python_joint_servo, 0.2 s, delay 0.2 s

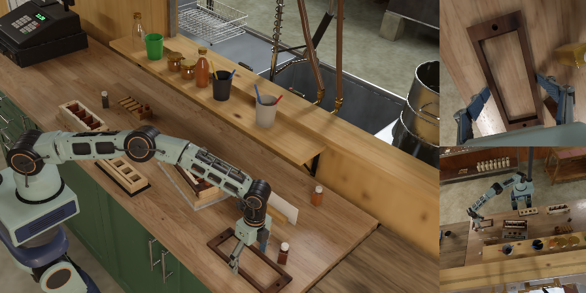R joints 49 72 -22 40 22 71 27, 407 -575 925, 0 1 -100, 100 -2 0, 119. Torso joints 432. Base. Camera -349 -1158 2103, 57 55 -61, 72 -69 4
arm.servo_j([0.862, 1.250, -0.384, 0.705, 0.385, 1.241, 0.469])
arm.gripper.move(0.119)
torso.move(0.432)
base.move(0.000, 0.000, 0.000)

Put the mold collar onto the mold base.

arm.servo_j([0.864, 1.251, -0.384, 0.702, 0.385, 1.242, 0.469])
arm.gripper.move(0.096)
